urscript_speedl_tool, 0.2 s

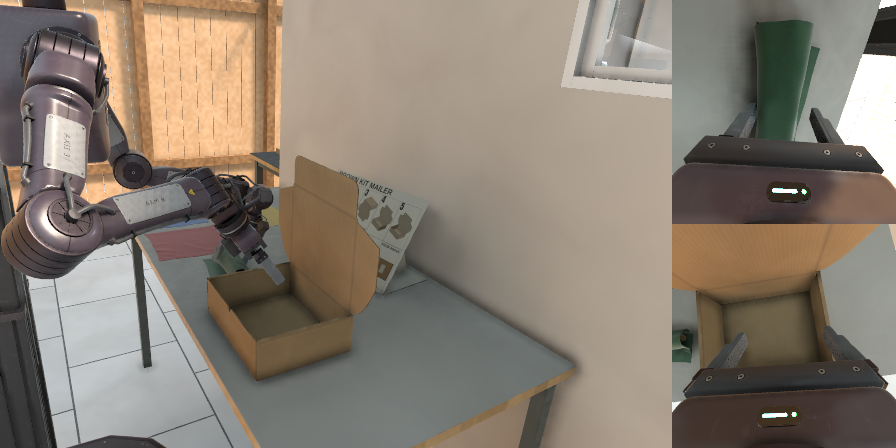R -122 456 948, 50 83 27, 47 0 -88, 110. L -280 616 1324, -39 90 -21, -79 -44 -43, 76. Base. Camera 1461, 2 34 94, 100 -6 0

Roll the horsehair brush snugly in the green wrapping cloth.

speedl(in_tool([0.000, 0.000, 0.000, 0.00, 0.00, 0.00]), a=5) # right
rq_move(0) # right
speedl(in_tool([0.000, 0.000, 0.000, 0.00, 0.00, 0.00]), a=5) # left
rq_move(87) # left
set_base([0.000, 0.000, 0.00])
